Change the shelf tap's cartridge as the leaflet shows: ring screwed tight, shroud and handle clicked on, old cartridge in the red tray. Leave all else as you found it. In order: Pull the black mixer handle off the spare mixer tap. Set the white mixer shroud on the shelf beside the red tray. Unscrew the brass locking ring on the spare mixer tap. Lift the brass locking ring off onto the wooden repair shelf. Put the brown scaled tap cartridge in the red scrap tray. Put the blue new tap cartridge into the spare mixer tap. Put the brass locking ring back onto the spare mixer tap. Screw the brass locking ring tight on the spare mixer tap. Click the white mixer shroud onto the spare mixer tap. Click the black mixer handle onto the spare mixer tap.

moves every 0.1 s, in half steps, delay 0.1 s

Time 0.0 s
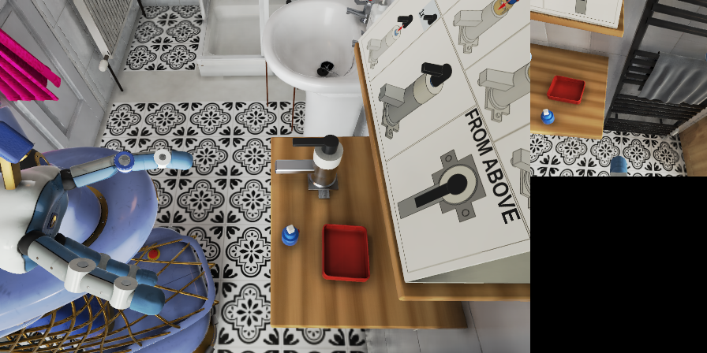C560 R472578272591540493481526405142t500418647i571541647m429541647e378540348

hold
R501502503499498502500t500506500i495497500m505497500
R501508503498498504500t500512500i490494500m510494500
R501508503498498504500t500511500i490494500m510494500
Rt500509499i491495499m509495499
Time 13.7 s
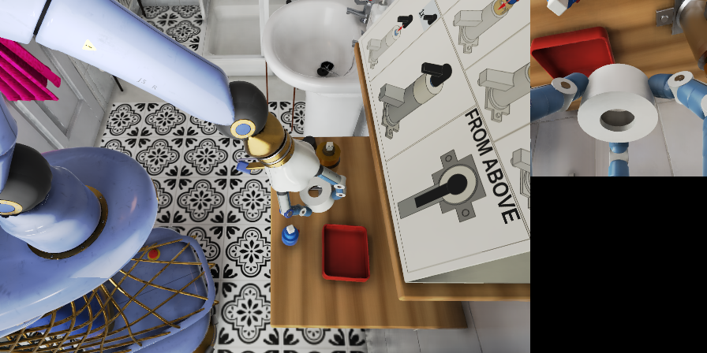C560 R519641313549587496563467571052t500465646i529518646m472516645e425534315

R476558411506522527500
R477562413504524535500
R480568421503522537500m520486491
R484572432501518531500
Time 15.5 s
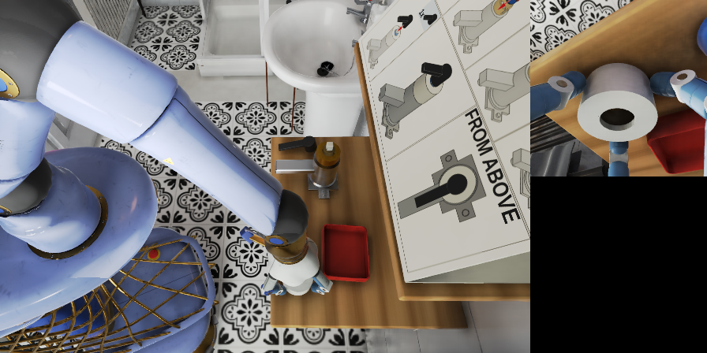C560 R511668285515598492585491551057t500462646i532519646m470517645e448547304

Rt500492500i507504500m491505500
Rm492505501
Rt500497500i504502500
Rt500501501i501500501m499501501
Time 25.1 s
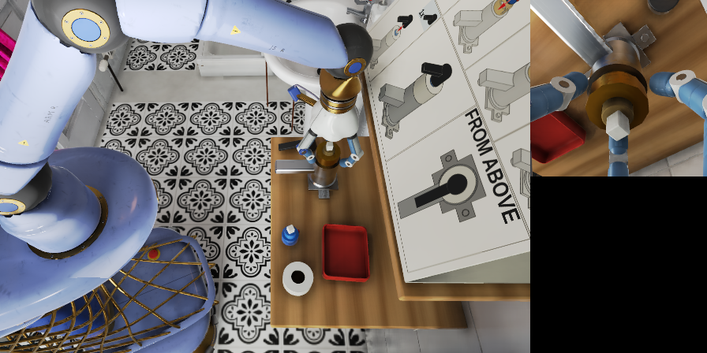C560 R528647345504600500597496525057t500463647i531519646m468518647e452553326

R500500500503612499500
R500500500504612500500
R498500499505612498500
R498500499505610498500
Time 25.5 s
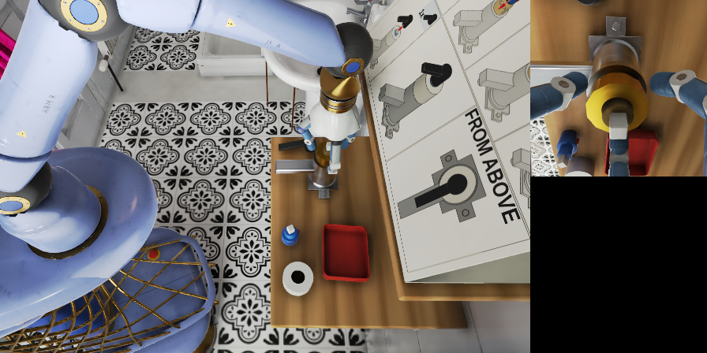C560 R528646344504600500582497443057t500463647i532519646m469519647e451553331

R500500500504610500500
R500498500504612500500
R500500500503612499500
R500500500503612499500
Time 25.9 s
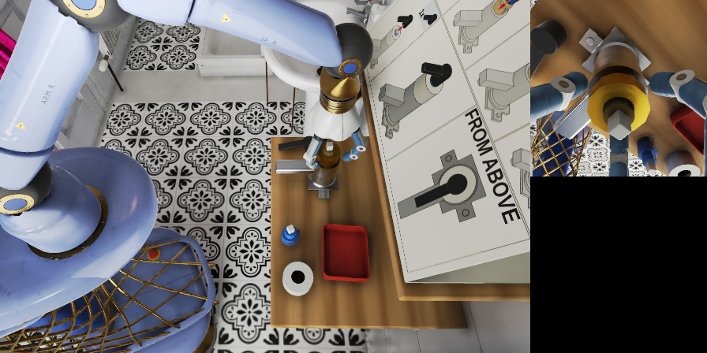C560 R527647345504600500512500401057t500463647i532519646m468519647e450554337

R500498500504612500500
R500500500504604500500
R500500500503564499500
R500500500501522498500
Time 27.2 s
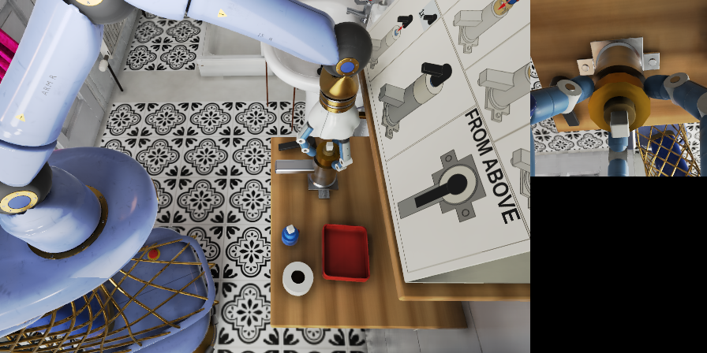C560 R527647344504600500445502416046t500470646i526516646m473515646e449556342

R500498500496404500500
R500498500496392500500
R501498498496390500500
R503498499497388501500
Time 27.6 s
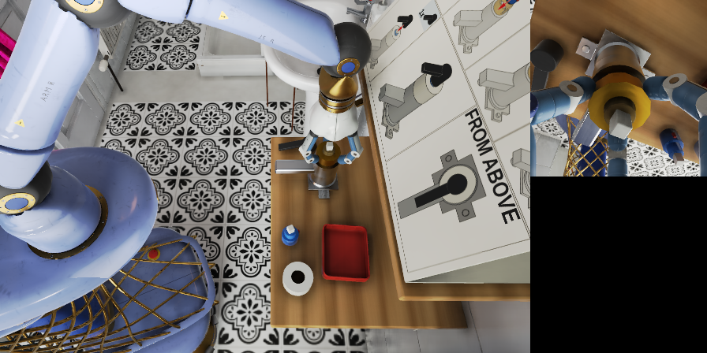C560 R527647345504600500507499400044t500471646i526516646m473514646e449554338

R501500498495388502500
R501500498496388500500
R502500501496390500500m520492492
R502500501496390500500
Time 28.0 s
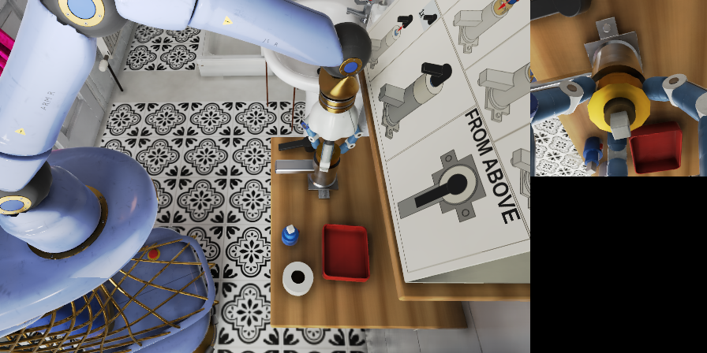C560 R527646345504600500579497439044t500470646i525516646m473514646e451553332

R502500501496388500500
R503500499496388500500
R502500501496388500500
R502500501496388500500
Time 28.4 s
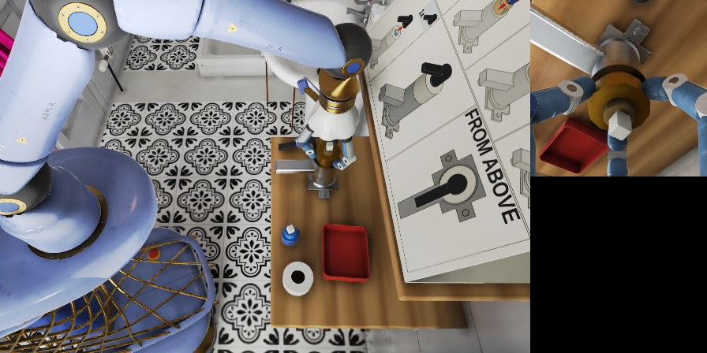C560 R527646344504600500598496519044t500470646i526516646m473514646e452553326

R502500501496390500500
R502500501496390500500
R502500501496388500500
R502500501496388498500
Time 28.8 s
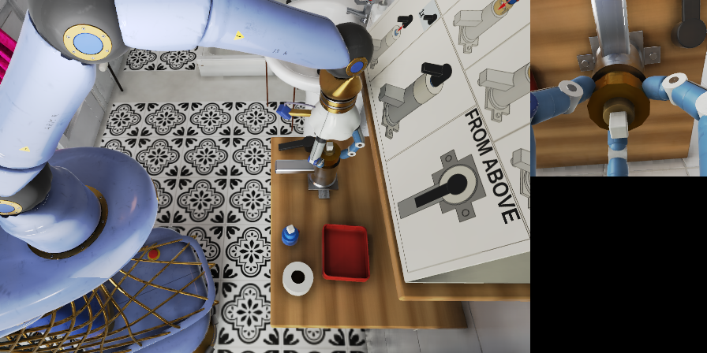C560 R527646344504600500552498586044t500470646i526515646m474514646e454553321

R501500503496390498500
R499500502496390500500
R502500501496388500500
R500500500496388498500
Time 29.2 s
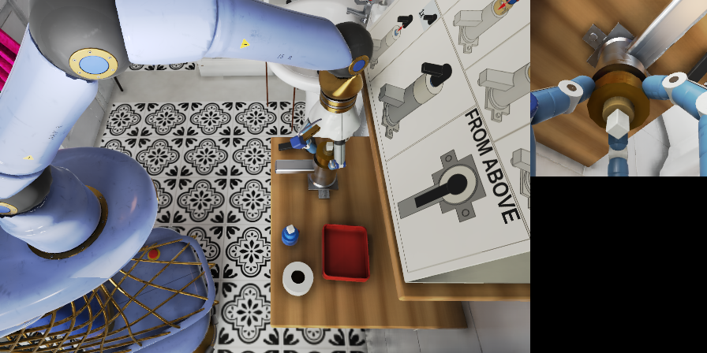C560 R527646344504600500470501596044t500470646i526515646m474514646e455554316

R500500500496388498500
R500500500496388500500
R500500500497396501500
R500500500498436499500
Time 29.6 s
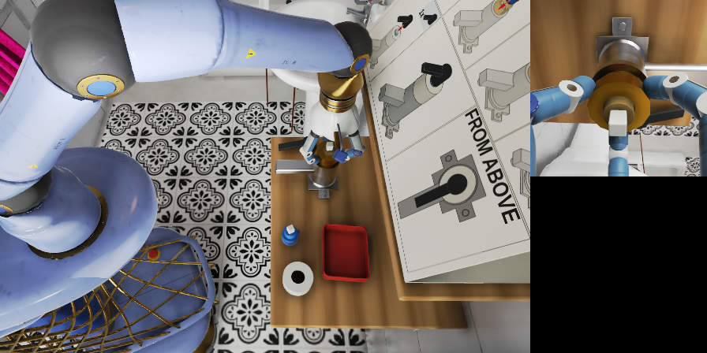C560 R527646344504600499409504541044t500470646i526515645m474515646e457555311

R500500500500478500500
hold
hold
R500500500501502498500t500510496i487492495m514494494
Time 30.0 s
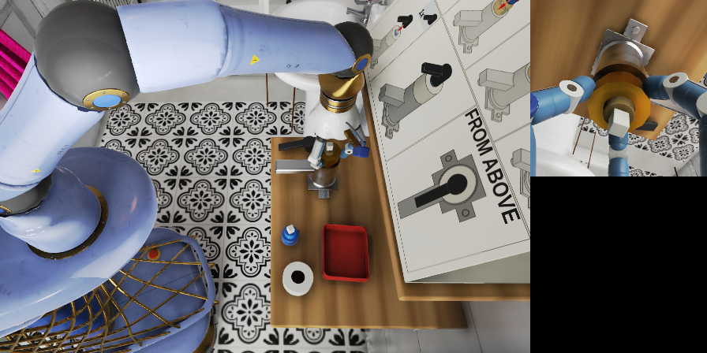C560 R527646344504600500401504513044t500470646i526515645m474515646e457556309

R500500500501504498500t500504499i495497499m505498499
R500500500500508500500t500499500i500501500m499500500
R500500500500510500500t500499500i501501500m499500500
R500500500501518498500t500498500i501501500m499501500
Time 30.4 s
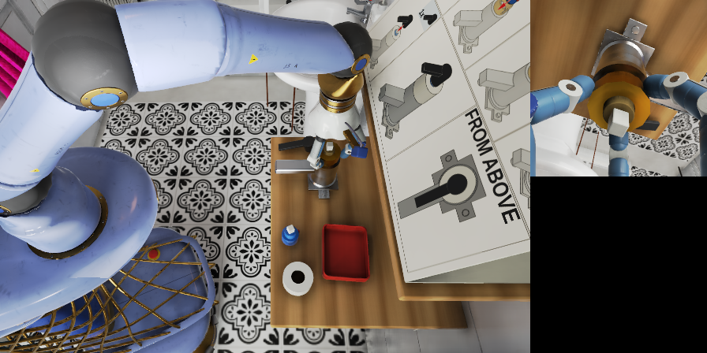C560 R527646344504600500401504516046t500469646i528515646m473515646e457555309

R500500500503534499500t500498500i501501500m498501500
R500500500503566499500t500497500i503502500m497501500
R500500500504596500500
R499500502504608500500t500498500m497501500
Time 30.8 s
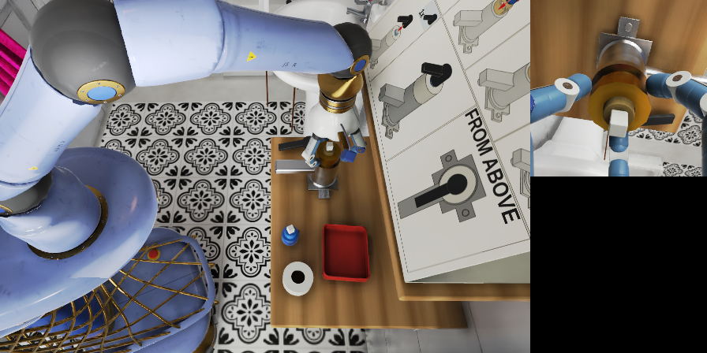C560 R527646344505600500410504544052t500466646i529517646m471517646e456555311

R500498500504612500500m498501500
R500498500504612500500t500499500
R500500500504612500500t500499500i501500501
R500500500504612500500
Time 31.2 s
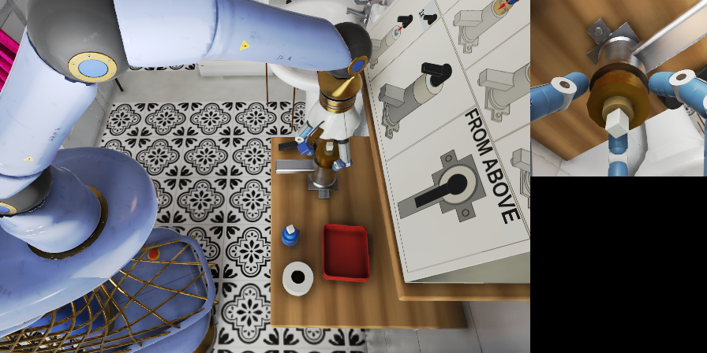C560 R527646345505600500472501596056t500464646i531518646m468518647e455553316

R500498500504612500500
R501498498504612500500
R501500498504612500500
R500500500504612500500
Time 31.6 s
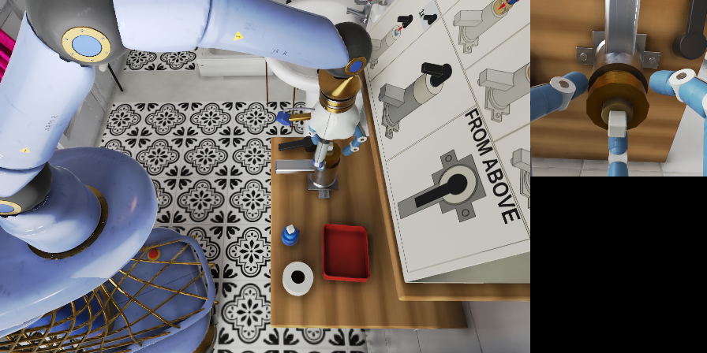C560 R527646345504600500554497584057t500464646i532518647m468518647e453552322

R500500500504610500500
R500500500503610499500
R500500500503612499500
R498498499504612500500
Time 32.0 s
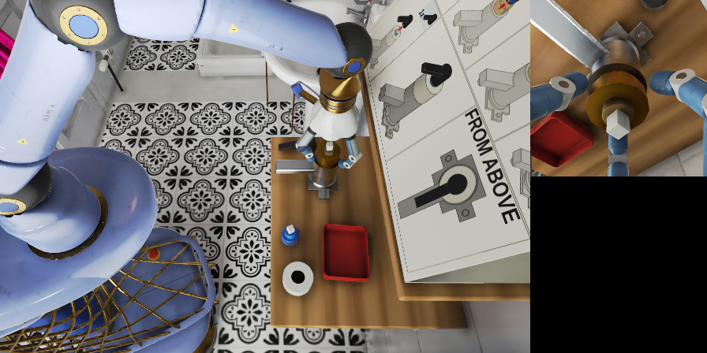C560 R528646344504600500599496515057t500463646i532518647m468518647e452553327

R498498499504612500500
R500500500504612500500
R500500500505612498500
R500500500503612497500
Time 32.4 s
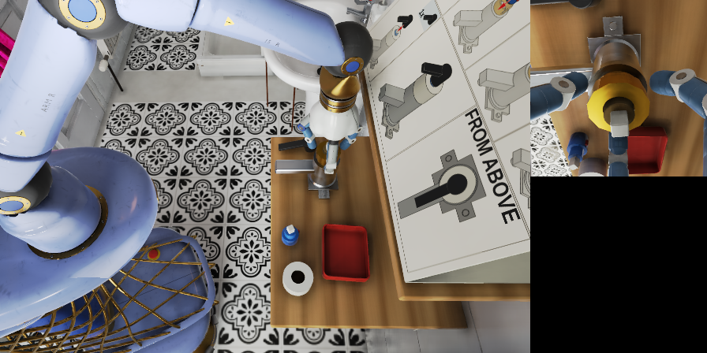C560 R527646345504600500576497435057t500463646i532518647m468518647e451553333

R500500500503612499500
R500500500504612500500
R500498500504610500500
R498498499503612499500
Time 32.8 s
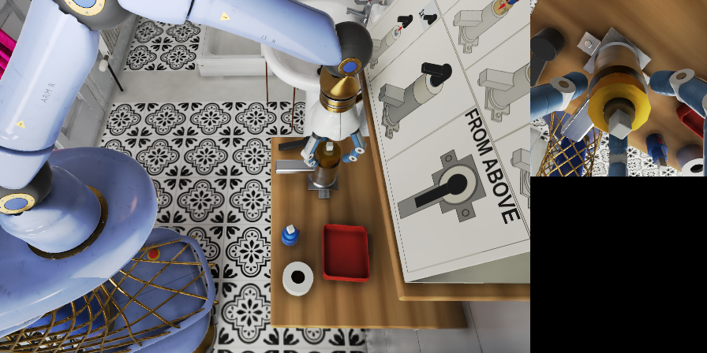C560 R527646345504600500502500400057t500463646i532518647m468518647e449554338

R500500500503604499500
R500500500503564499500
R500500500501522498500
hold
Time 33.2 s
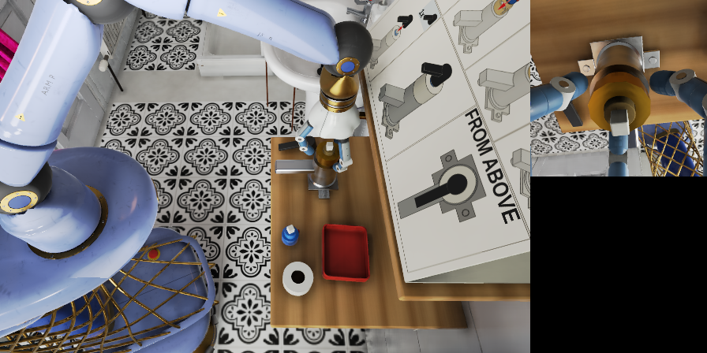C560 R527646345504600500437503422057t500463646i532518647m468518647e449556343

hold
R500498500500498500500t500502500i497499500m503499500
R500498500500494500500t500508500i492496500m507496500
R500500500500490500500t500501500i498499500m502499500
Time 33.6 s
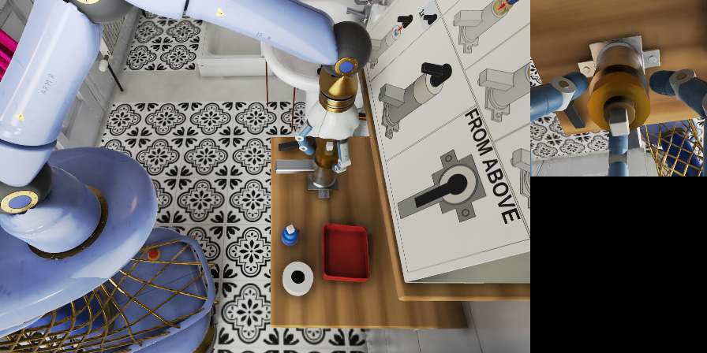C560 R527646345505600500436503423057t500464646i532518647m469518647e448556343

R500500500500486500500t500506498i491495497m508495497
R500500500499478502500t500511496i485491494m515492494
R500500500497464501500t500515495i480488491m520489492
R500498500497432501500i482489492
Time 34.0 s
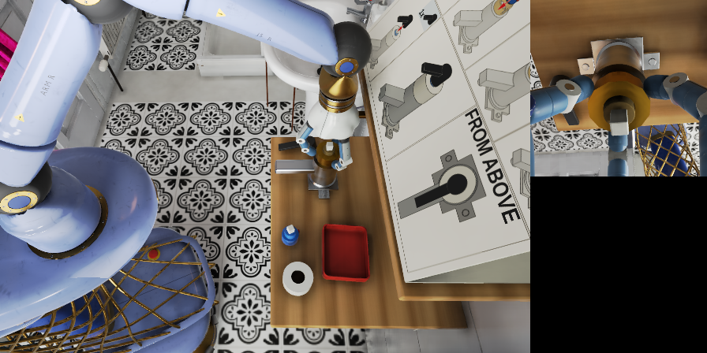C560 R527646344504600500445502416046t500469645i526516646m473515646e449556342

R500498500497404501500
R500498500496392500500
R500498500496388500500
R500498500496388500500
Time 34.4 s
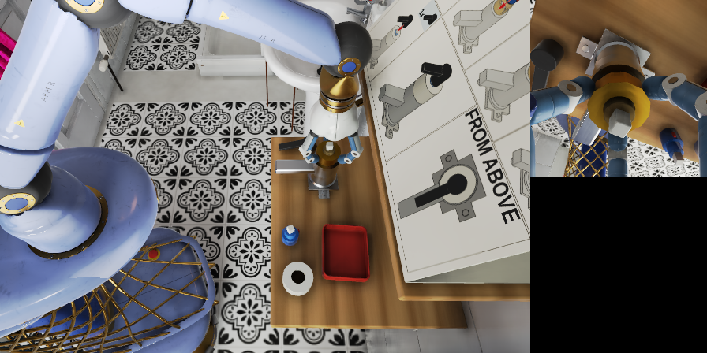C560 R527646345504600500507499400044t500470645i526516646m473515646e449554338

R500498500496388500500
R500498500496388500500
R500498500495390502500
R500500500495390502500
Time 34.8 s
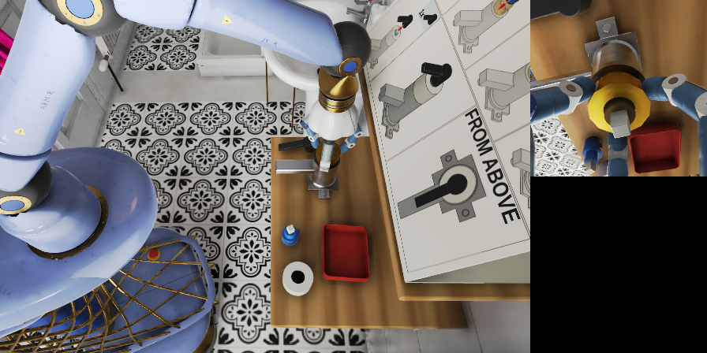C560 R527646345505600500579496439044t500470645i525516646m473515646e450553332

R502500501496388500500
R502498501497388501500
R502500501496390500500m520491492
R500500500496390500500
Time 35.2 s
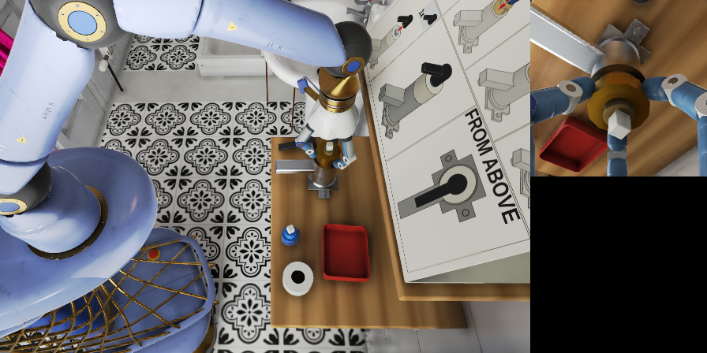C560 R527646345504600500598496519044t500470645i525516646m473514646e452553327

R500500500496388500500
R502500501496388500500
R502500501496388500500
R500500500496388500500
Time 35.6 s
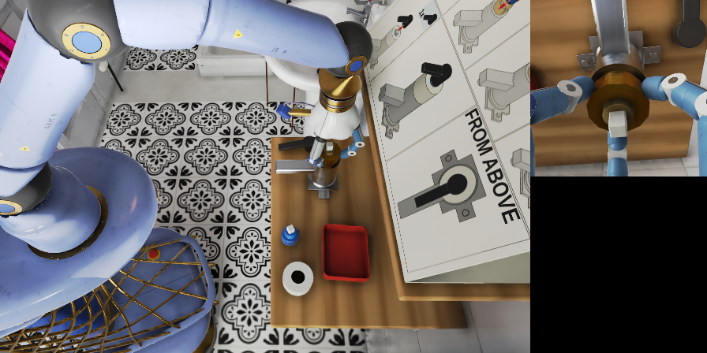C560 R527646344504600500551498586044t500470645i525515646m473514646e453553321

R500500500496388500500
R500500500496390500500
R502500501497390501500
R502500501497388501500
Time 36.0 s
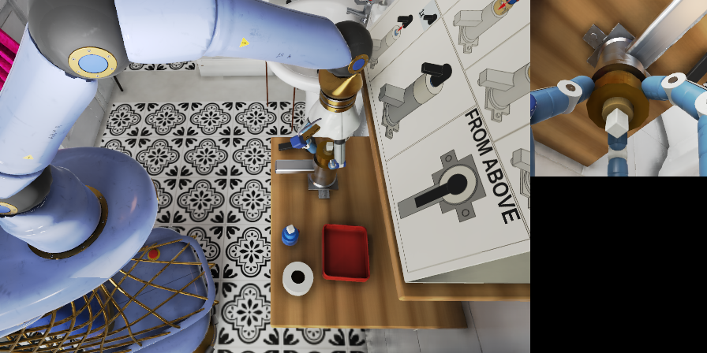C560 R527646344504600500470502595044t500470646i526515645m473514646e455553316

R500500500496388498500
R500500500496390498500
R500500500496396500500
R502500501498436499500
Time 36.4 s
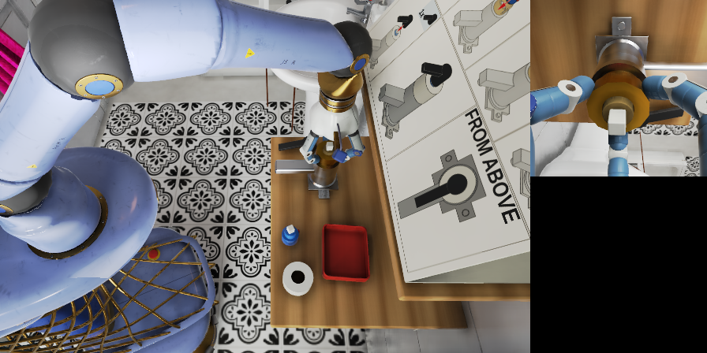C560 R527646344504600500409504541044t500470646i526515646m474515646e457555311

R502500501500478500500
hold
hold
R500500500501502498500t500510497i487492495m514492494
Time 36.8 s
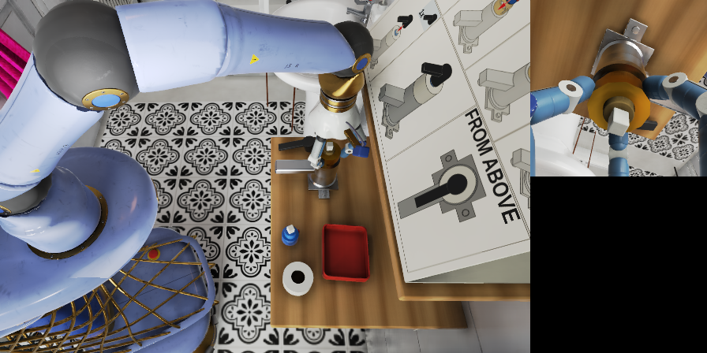C560 R527646344504600500401504513044t500470646i526515646m474515646e457556309

R500500500501506498500t500503499i495497499m505497498
R500500500500508500500t500499500i500501500m499500500
R500500500500510500500t500499500i501501500m499501500
R500500500500520500500t500498500i501501500m499501500
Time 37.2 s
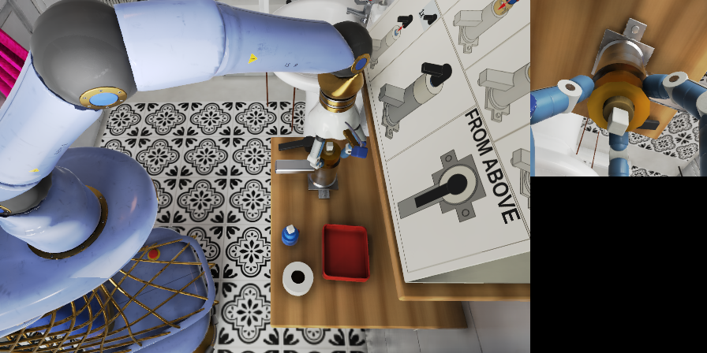C560 R527646344504600500401504516047t500469646i527515646m473516646e457555309

R499500502501534498500t500498500i501501500m498501500
R499500502503564499500t500497500i502502500m497501500
R500500500504592500500t500499500i502502500
R500498500504606500500t500499500m497501500
